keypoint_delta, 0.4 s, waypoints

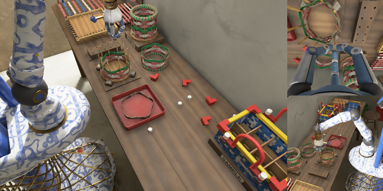R -148 574 853, 0 100 0, 2 0 100, 10, tips 0 -15 146, 11 6 146, -11 5 146. Base. Camera 757, -1 77 63, 100 1 0

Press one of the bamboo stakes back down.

R500500500500500510499500490t500508500i493496501m507497501 B500500500
